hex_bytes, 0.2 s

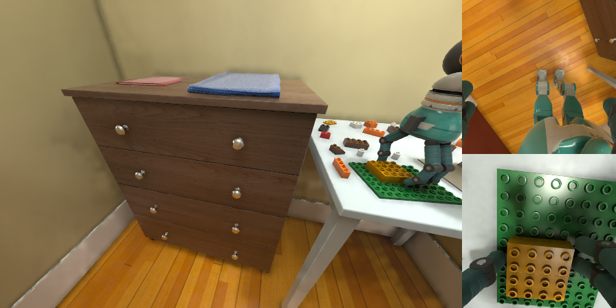R 409 231 301, 0 100 0, 4 0 -100, 67, tips 0 -42 145, 12 44 146, -12 41 146. L -264 -132 -16, 0 100 0, 70 0 72, 126, tips 0 75 145, 12 -74 147, -12 -74 147. Base. Head -46 32. Camera 258, 0 53 85, 100 0 0

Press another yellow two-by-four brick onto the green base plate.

80080080080080080069D80080180D8007E280E800800800800800800800800800000800800800800800800800800800800800800800800
